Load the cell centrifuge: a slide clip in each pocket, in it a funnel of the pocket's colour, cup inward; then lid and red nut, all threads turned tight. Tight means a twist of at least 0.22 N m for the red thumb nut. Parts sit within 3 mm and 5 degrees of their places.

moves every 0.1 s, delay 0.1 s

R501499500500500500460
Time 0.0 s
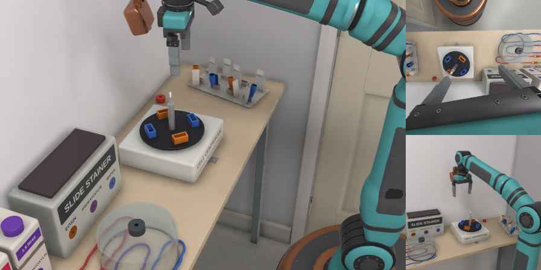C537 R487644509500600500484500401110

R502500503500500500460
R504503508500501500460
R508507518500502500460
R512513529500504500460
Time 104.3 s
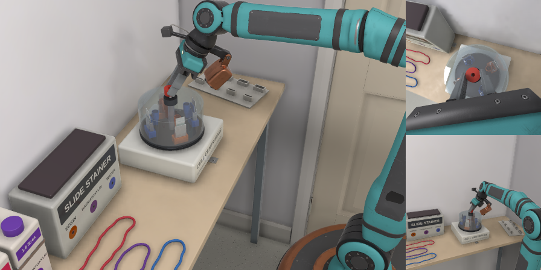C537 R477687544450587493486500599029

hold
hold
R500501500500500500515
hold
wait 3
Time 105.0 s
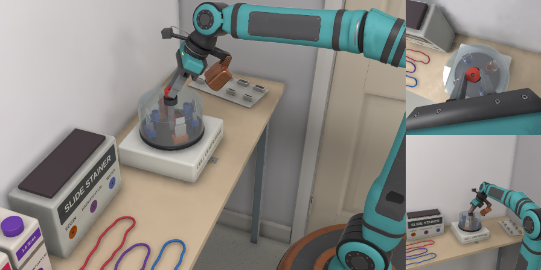C537 R477687544451587493486500599029

hold
hold
R502498499501500498500
R501499499501500495500
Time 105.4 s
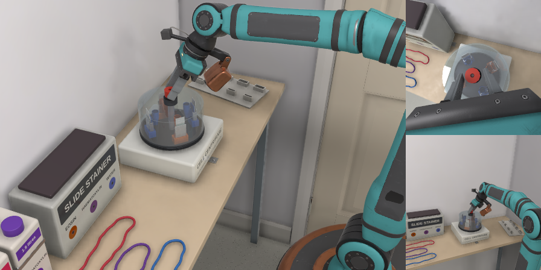C537 R477688544451587493486500599044

R501500499502500489500
R501501500502500484500
R501501500503500477500
R501501500503500474500
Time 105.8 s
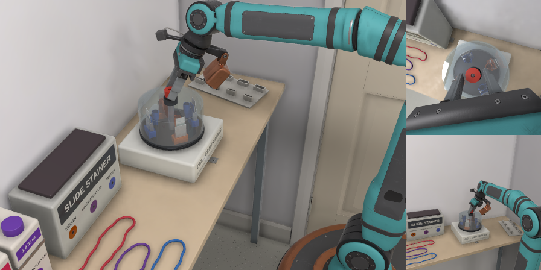C537 R477688544463593495486500599044

R501500500503500474500
R501499500503500477500
R501499499502500483500
R501499499502496489500
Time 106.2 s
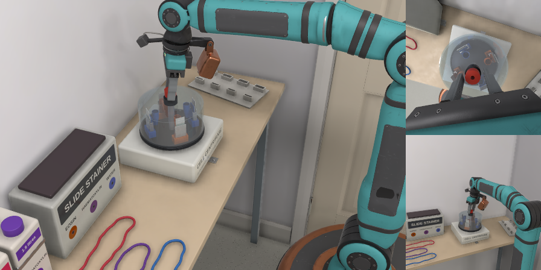C537 R477689544492600499486500599044

R501499499501477494500
R502499499501455497500
R501499499500439499500
R501499499500433500500
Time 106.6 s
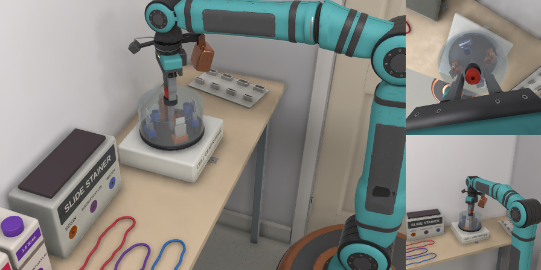C537 R477689544500600500455500589044

R501499499500432501500
R501499499500432501500
R501499500500433501500
R501499500500433500500
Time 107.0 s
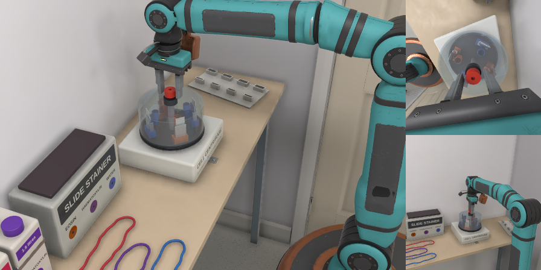C537 R477689544500600500404500527044

R501499500500432500500
R501498499500432500500
R501498499500432501500
R501499499500432501500
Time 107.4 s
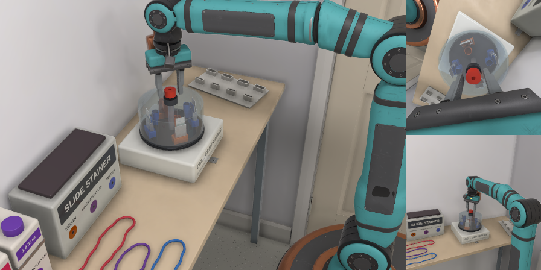C537 R477689544501600500415500447044

R501499499500432501500
R501499500500432500500
R501499500500433500500
R501499500500433500500
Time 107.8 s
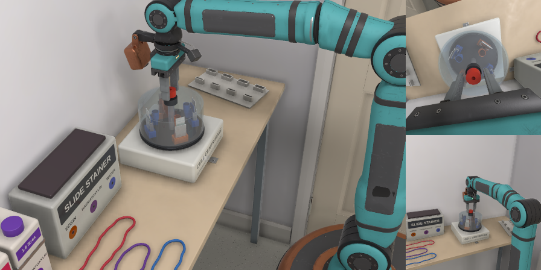C537 R477689544500600500482500402044

R501499499500433501500
R501498499500432501500
R501498499500432500500
R500499500500432500500
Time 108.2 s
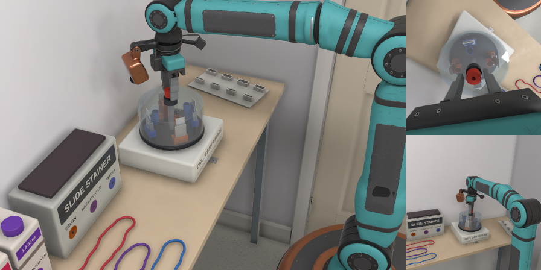C537 R477689544500600500551500414044

R500499500500432500500
R501499500500432500500
R501499499500432500500
R501499499500433500500
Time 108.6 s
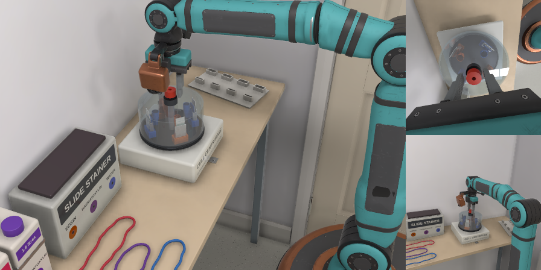C537 R477689544500600500600500491044

R501499499500433500500
R501499499500435500500
R501498499501447500500
R501499500501463500500
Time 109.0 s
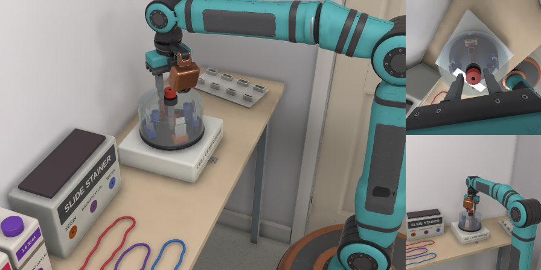C537 R477689544500600500575501566044

R501499500500481500500
R501499500500492500460
R501499499500498500460
R501498499500500500466
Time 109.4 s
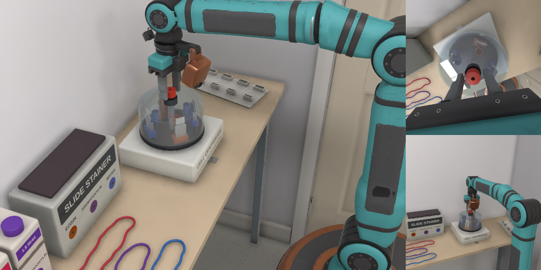C537 R477689544500600500557500582030

hold
R501498500500504500500
R501498500501524500500
R501498500500546500500
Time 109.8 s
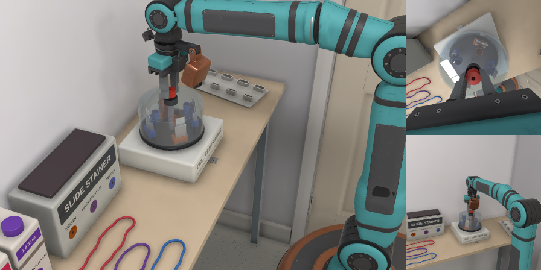C537 R477689544500600500559501581030

R501498500500562500500
R501498500500567499500
R501498499500568499500
R501498499500568499500
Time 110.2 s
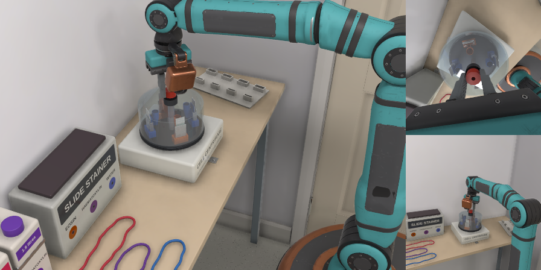C537 R477689544499600500595501531030

R501498499500568500500
R501498499500568500500
R501498500499569500500
R501498500499569500500
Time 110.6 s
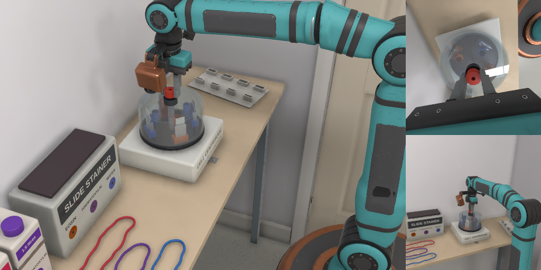C537 R477689544500600500587501450030

R500498500499569500500
R500498500499568500500
R500498500499568500500
R500498500499568500500
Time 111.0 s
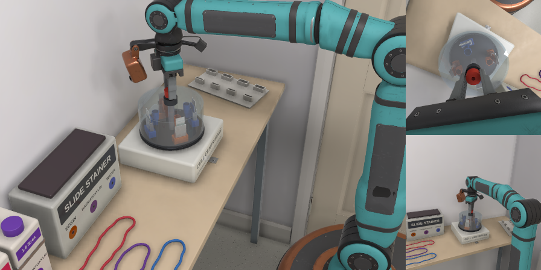C537 R477689544500600501511501401030

R500498500499569500500
R500498500499569501500
R500498500500568501500
R500498500500568501500
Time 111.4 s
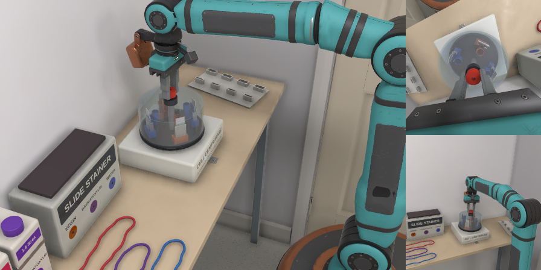C537 R477689544500600500441501419030

R500498500500568501500
R500498501500569501500
R500498501500569501500
R501498501500569501500
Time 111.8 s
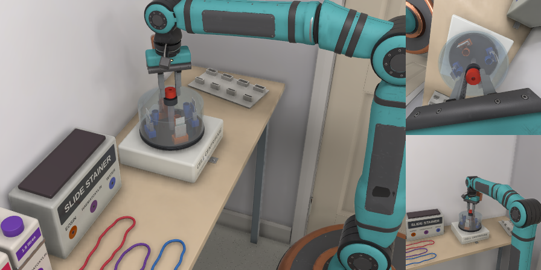C537 R477689544501600500400501500030

R501498501500568501500
R501497501500568501500
R501497501501568501500
R501497500501568500500
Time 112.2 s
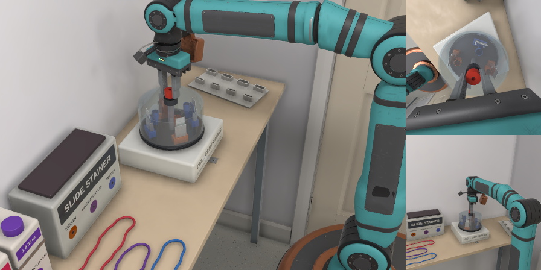C537 R477689544500600499426501567030

R501497500501568500500
R501497500501565500500
R501497500501546500500
hold
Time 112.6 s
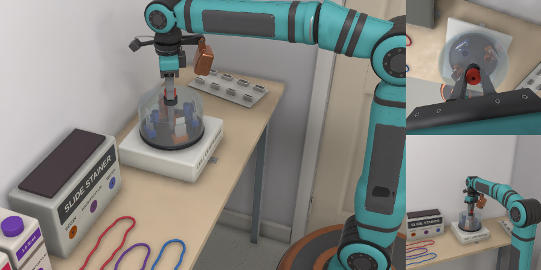C537 R477689544500600499499501600030

hold
hold
hold
hold
R501497500501500500510
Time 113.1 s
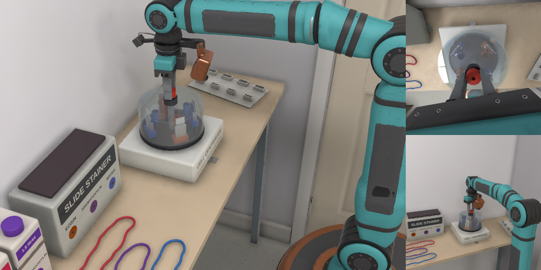C537 R477689544500600499519501598030

R501497500501500500509
hold
hold
R501500499500496500500
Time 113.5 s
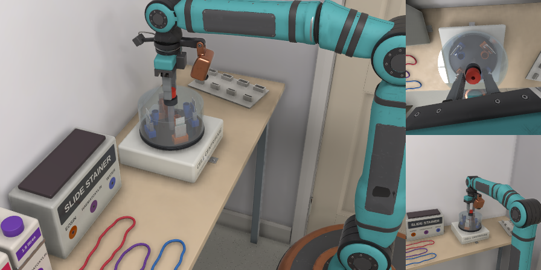C537 R477689544500600500519500598039

R501499499500478500500
R501499500500457500500
R501499500500441500500
R501499500500436500500
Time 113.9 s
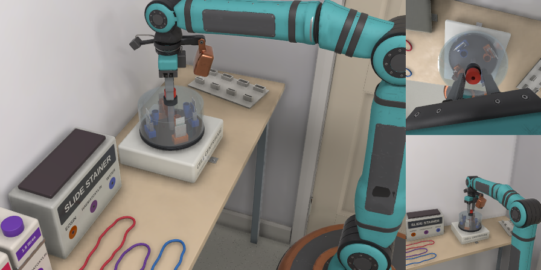C537 R477689544500600500487500599039

R501499499500435500500
R501499499500435500500
R501499499500435500500
R501499499500435501500
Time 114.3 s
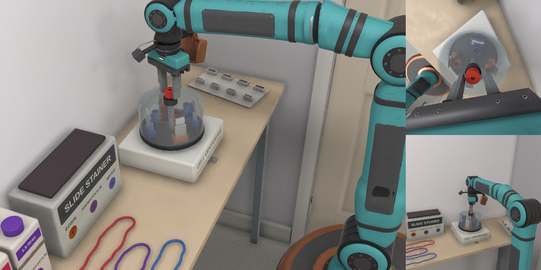C537 R477689544500600500415501552039

R501498499500435501500
R501498500501435501500
R501499500501435500500
R501499499501434500500
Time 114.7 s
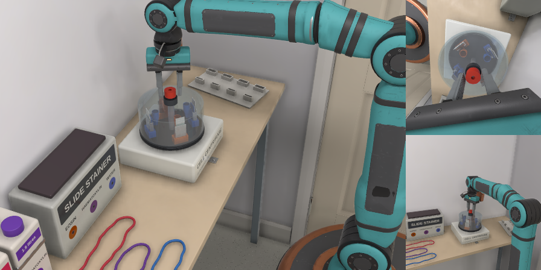C537 R477689544500600500403500475039

R501499499500434500500
R501499499500435500500
R501499500500435500500
R501499500500435500500
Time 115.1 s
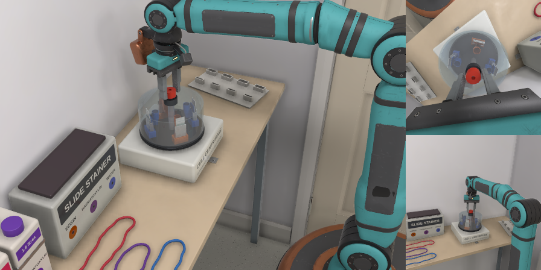C537 R477689544500600500442500418039

R501498500499435500500
R501498499499435500500
R501499499500435500500
R501499499500435501500
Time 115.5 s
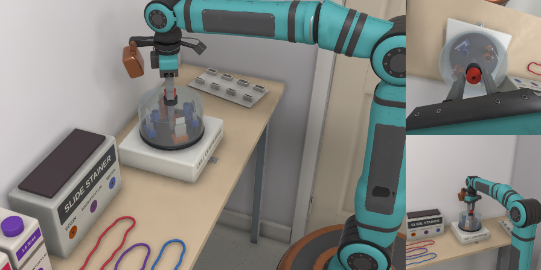C537 R477689544500600500518500402039

R501499500500435501500
R501499500500435500500
R501499500500435500500
R501499499500437500500
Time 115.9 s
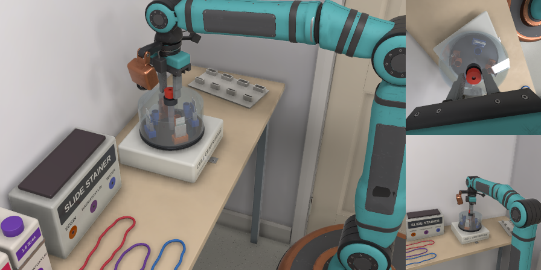C537 R477689544500600500588500453039

R501499499500449500500
R501500499500464500500
R501500499500481499500
hold
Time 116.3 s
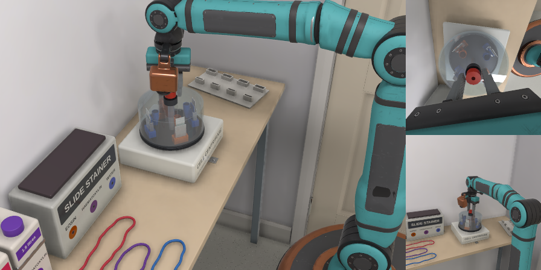C537 R477689544499600500600501500039

R501499500500498500500
R501499500500500500461
hold
hold
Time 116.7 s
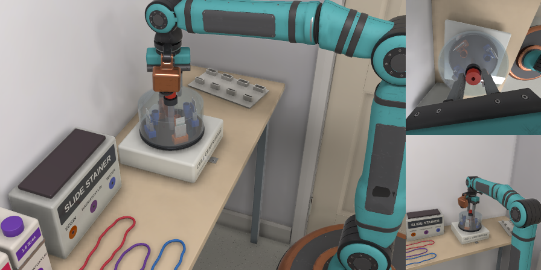C537 R477689544500600500600500503031

hold
R501499499500504500500
R501499499500523500500
R501499499500545500500
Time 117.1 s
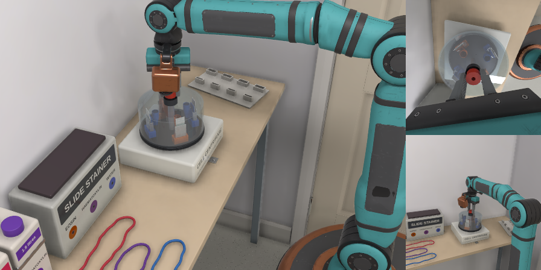C537 R477689544500600500600500500031

R501499499500560500500
R500499499500565500500
R500498499500567500500
R500498499500567500500
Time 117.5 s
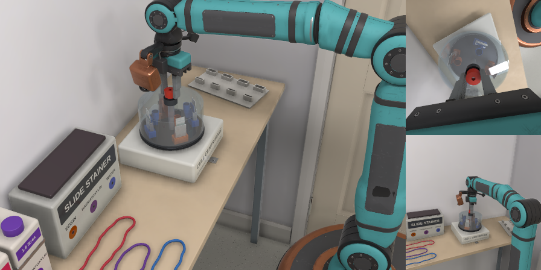C537 R477689544500600500569500428031

R500498499500567500500
R500498500500567500500
R500498500500567500500
R500498500500567500500
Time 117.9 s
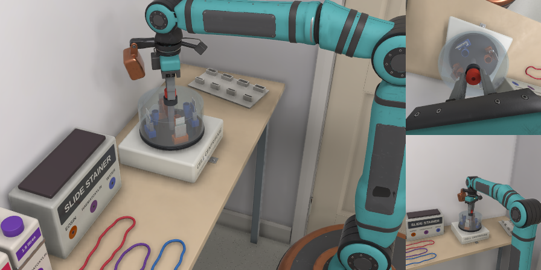C537 R478689544500600500505500400031

R500498500500567500500
R500498500500568500500
R500498500500568500500
R500498500500567500500
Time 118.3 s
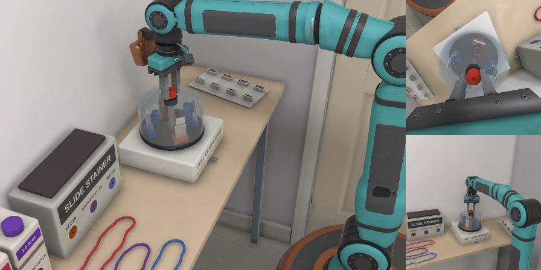C537 R477689544500600500430500429031

R500498501500567500500
R500498501500567500500
R500498501500567500500
R501498501500567500500
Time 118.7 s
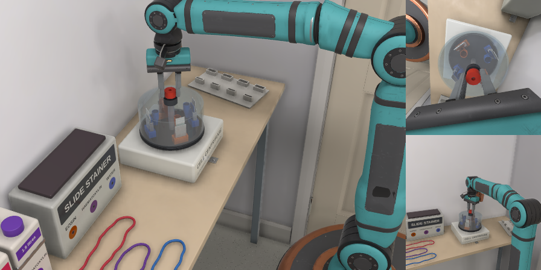C537 R477689544500600500401500513031

R501498501500567500500
R501498501500567500500
R501498501500567500500
R501498501500567500500
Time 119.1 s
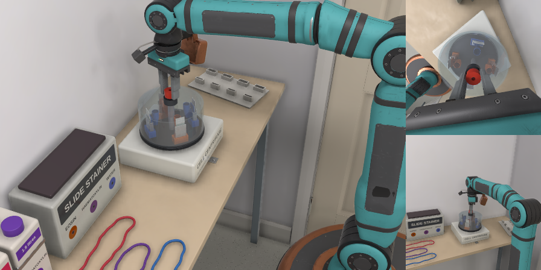C537 R477689544500600500434500575031

R501498501500567500500
R501498500500564500500
R502498500500545500500
hold
